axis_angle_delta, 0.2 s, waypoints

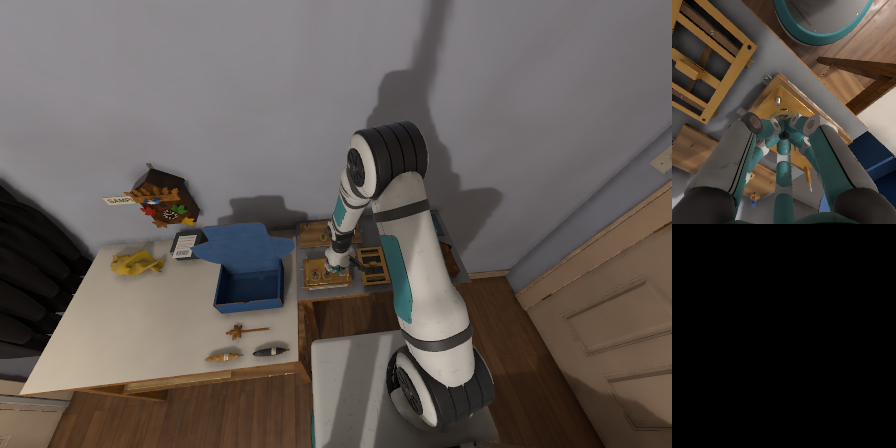R 482 111 967, 0 0 -100, 23 97 0, 5, tips 0 -11 145, 10 -3 145, 6 8 145, -6 8 145, -11 -4 145. Base. Camera 18 180 1829, 62 -7 -78, -11 -99 0

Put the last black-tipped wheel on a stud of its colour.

position: 0.0 0.0 -0.5; gripper: 0.0; thumb: 0.0 1.1 -0.7; index: -1.9 0.4 -1.2; middle: -1.2 -1.3 -1.1; ring: 1.2 -1.3 -1.1; little: 1.8 0.4 -1.2
base: 0.0 0.0 0.0
